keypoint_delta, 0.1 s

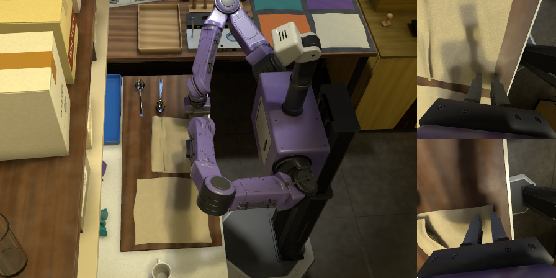R 41 1523 1184, 0 100 0, 100 0 7, 23. L 52 1523 992, -1 100 0, 100 1 7, 23. Base. Camera 1540, 5 81 59, 100 -6 0

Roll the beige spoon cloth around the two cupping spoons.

R500506500505500500496500500 L500506500494500500503500501 B500500500
